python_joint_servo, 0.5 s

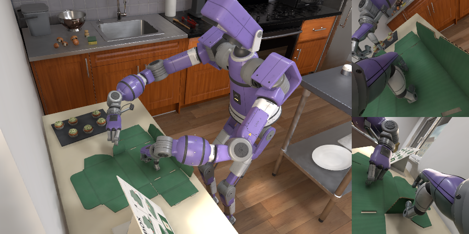R joints 82 33 -66 56 130 -45 -78, 642 -99 918, 22 43 -87, 39 78 48, 28, tips 16 17 107, 16 77 107, 6 44 74, -10 40 66. L joints 68 18 -45 72 71 -73 -53, 535 20 849, 2 -1 -100, -10 99 -1, 29, tips 15 -16 107, 16 -77 108, 6 -43 74, -10 -41 66. Torso joints 458. Base. Camera 947 782 1772, -46 -65 -60, -84 54 5
right.servo_j([1.432, 0.581, -1.147, 0.985, 2.271, -0.778, -1.362])
right.gripper.move(0.028)
right.move_thumb(0.016, 0.017, 0.107)
right.move_index(0.016, 0.077, 0.107)
right.move_middle(0.006, 0.044, 0.074)
right.move_ring(-0.010, 0.040, 0.066)
left.servo_j([1.195, 0.317, -0.792, 1.261, 1.233, -1.276, -0.930])
left.gripper.move(0.029)
left.move_thumb(0.015, -0.016, 0.107)
left.move_index(0.016, -0.077, 0.108)
left.move_middle(0.006, -0.043, 0.074)
left.move_ring(-0.010, -0.041, 0.066)
torso.move(0.458)
base.move(0.000, 0.000, 0.000)

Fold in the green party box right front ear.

right.servo_j([1.442, 0.749, -1.165, 1.196, 2.229, -0.768, -1.239])
right.gripper.move(0.043)
right.move_thumb(0.015, 0.006, 0.121)
right.move_index(0.015, 0.088, 0.123)
left.servo_j([1.186, 0.308, -0.798, 1.226, 1.233, -1.266, -0.956])
left.gripper.move(0.031)
left.move_thumb(0.015, -0.015, 0.108)
left.move_index(0.015, -0.078, 0.109)
